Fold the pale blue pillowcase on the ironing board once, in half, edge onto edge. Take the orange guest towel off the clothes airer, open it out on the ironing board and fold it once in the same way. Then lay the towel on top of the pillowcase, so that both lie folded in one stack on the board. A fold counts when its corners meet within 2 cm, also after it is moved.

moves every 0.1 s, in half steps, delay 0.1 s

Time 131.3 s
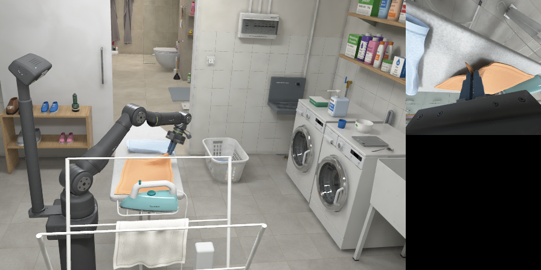C524 R468748743469588465579503438004

R505436431527460502500
R504444424531452503500
R504454421535448505500
R504462424537448503500
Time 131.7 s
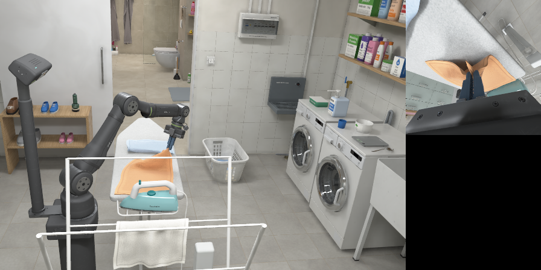C524 R468735728476594475593514466004

R505468422537448503500
R502476422537446503500
R504488424537446503500
R504494421537446503500
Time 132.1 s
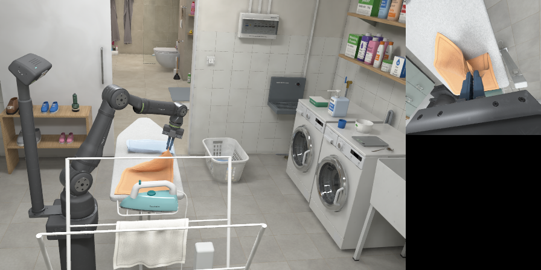C524 R469729712480598493598520506004

R505502422537446503500
R502506425534448503500
R502512439528458500500
R503514452523466500500
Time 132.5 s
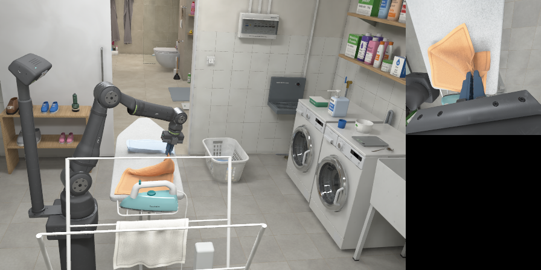C524 R469730697478597510588516545004

R503514460518472502500
R502518459518472502500
R501534446523466503500
R504550435525462503500
